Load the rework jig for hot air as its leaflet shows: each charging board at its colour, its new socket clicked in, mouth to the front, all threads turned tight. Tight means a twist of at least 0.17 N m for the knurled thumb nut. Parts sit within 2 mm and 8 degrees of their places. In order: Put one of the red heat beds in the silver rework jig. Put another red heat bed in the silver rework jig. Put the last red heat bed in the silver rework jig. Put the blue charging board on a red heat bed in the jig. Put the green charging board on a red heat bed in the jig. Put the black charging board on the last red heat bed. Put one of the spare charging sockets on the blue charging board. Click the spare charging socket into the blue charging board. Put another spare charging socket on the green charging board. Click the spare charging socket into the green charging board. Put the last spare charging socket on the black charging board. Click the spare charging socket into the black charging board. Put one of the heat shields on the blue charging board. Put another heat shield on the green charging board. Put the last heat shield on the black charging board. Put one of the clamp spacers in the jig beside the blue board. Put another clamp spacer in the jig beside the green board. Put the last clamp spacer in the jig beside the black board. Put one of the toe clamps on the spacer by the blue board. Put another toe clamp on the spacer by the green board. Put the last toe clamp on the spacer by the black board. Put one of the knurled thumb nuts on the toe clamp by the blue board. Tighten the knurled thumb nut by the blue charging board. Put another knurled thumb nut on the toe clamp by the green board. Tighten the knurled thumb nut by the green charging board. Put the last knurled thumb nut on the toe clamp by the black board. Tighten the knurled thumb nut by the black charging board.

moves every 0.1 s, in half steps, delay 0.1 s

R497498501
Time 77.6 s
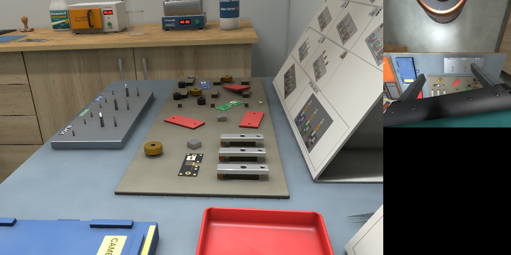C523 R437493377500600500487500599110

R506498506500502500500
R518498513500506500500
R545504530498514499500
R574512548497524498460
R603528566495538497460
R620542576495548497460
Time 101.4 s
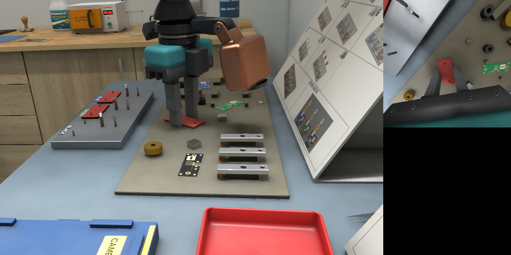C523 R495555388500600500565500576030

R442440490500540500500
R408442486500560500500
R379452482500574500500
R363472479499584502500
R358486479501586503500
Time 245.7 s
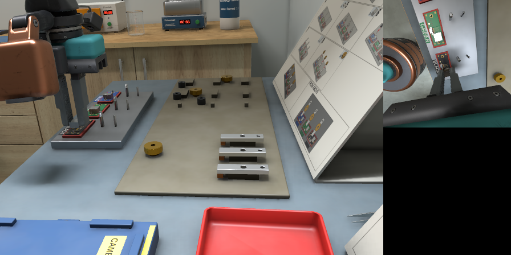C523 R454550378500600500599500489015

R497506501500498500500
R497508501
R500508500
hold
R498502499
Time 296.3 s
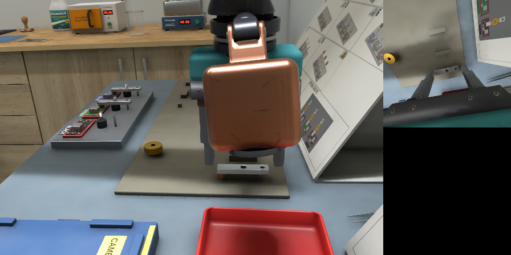C523 R513551341500600500599500487068

R499514502
R499508502
hold
hold
hold
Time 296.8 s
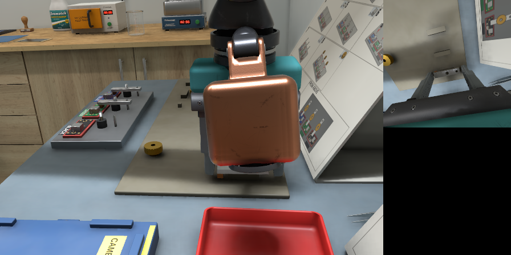C523 R513554341500600500599500487068

R497496501500502500497
hold
R499498502500500500497
R499498502
R499498502500500500497
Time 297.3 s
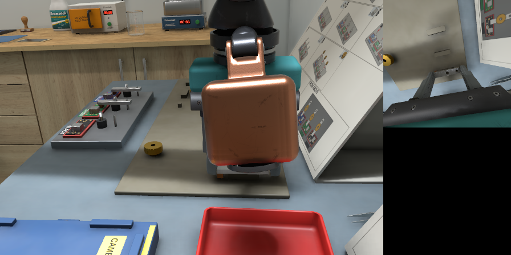C523 R513554341500600500599500486062

hold
R497496501500500500497
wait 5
R498496503
hold
hold
R498488503498500499505
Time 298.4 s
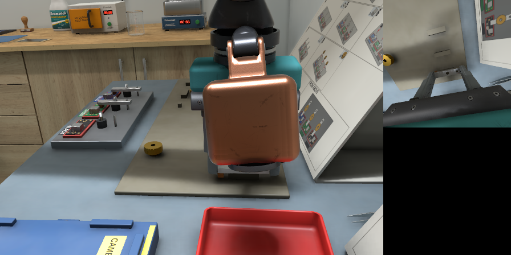C523 R513554341500600500599500487060

R495476504
R487454510
R473440521
R449442541
R425454562
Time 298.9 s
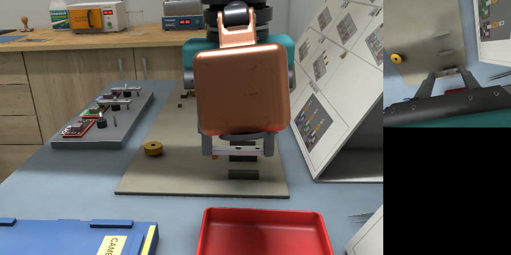C523 R511547343500600500599500487060

R403474577502498501500
R393486587
R387494592502498501500
R386496594
R386496594500498500500
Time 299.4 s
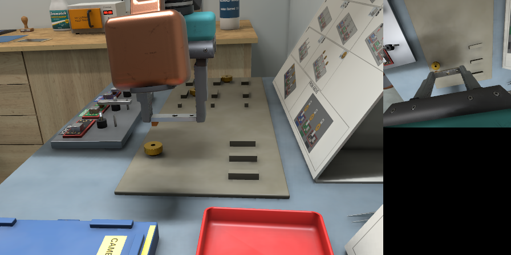C523 R491543360500600500599500487060

R387498592502496501500
R391498590
R397498584
R417504566
R439512549
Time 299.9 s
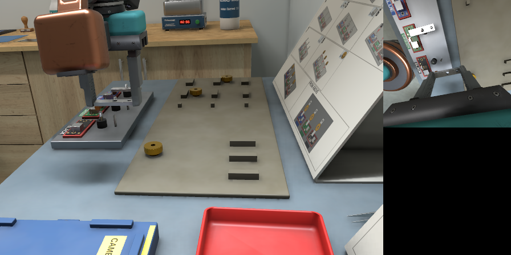C523 R468543378500600501599500489060

R464518527
R483516513
R493510503
hold
hold
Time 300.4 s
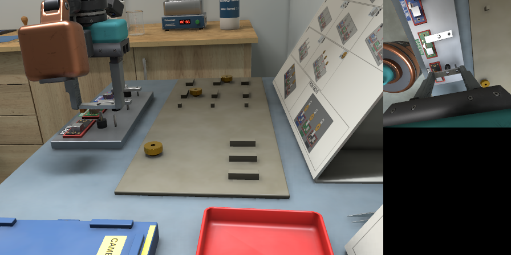C523 R462546383499600501599501489060

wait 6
R498498499
hold
hold
hold
R500498500500498500500
R500504500
R499510502
R497518501
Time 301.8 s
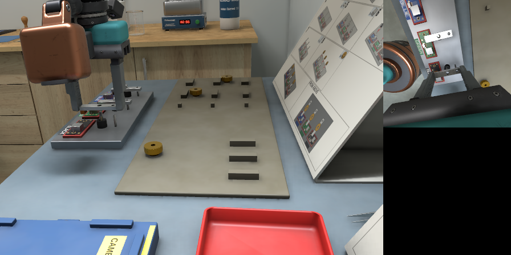C523 R462547383499600501600501490060

R497522501
R498520499
R500514500
hold
hold
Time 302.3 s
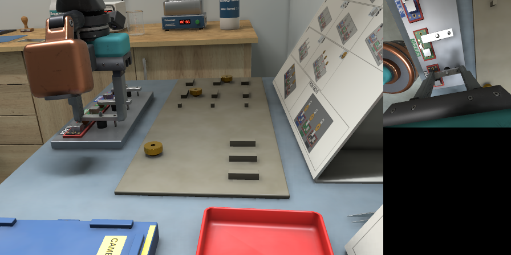C523 R462551383499600501600501490060

hold
R497498501498500499510
R497498501498500499504
R497498501
hold
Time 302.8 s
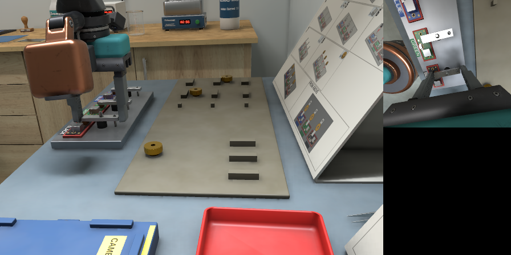C523 R462551383500600500600500490064

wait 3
R497488501
R499476502
R502464504500494500500
R510460511500484500500
R526468530500458500500
R545482553500430500496
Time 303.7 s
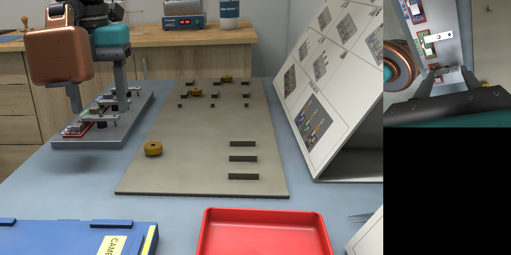C523 R462547384500600500600500493064

R567492579501402498500
R581498594501384498496
R590498602501376498496
R592498606501374498500
R594498607501372498496
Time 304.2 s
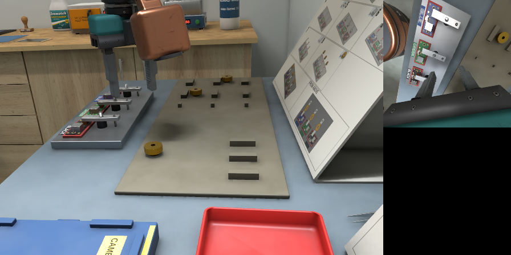C523 R476545399499600500582500558056

R593498609503372499500
R594496607501372498496
R594496607501374498500
R594496607501374498496
R594498607503374499500
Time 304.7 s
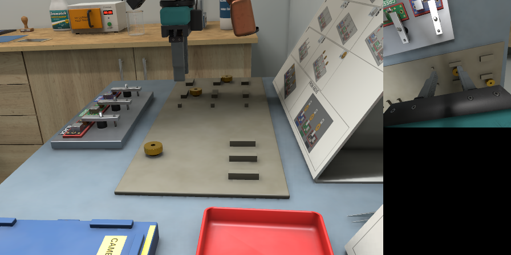C523 R496544422500600499501501600048

R591502603503374499496
R586506597503378499500
R569518578501398498496
R552526558501422498500
R529528532501454498496
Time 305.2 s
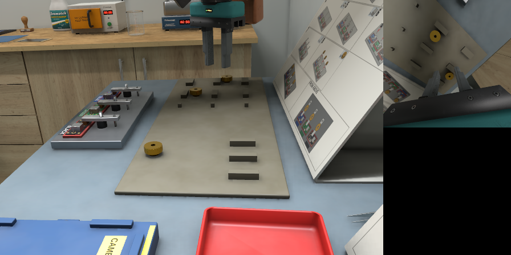C523 R515546443500600500423500563036

R513520513
R503510502500494500500
hold
hold
hold
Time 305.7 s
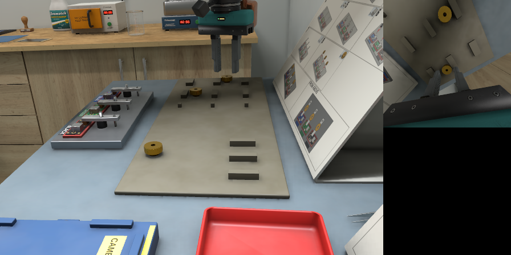C523 R519550447500600500411500546032

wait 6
R498496496
hold
hold
hold
hold
R498500499
R498504499502498501500
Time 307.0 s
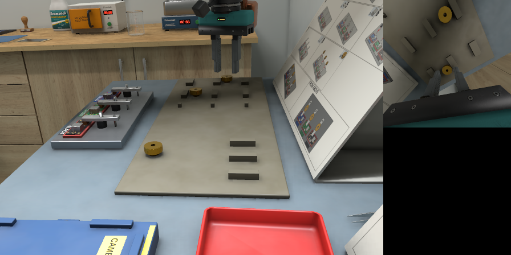C523 R519550447500600500411500546032

R498512499
R499516497
R498516499
R498510499
R498504499
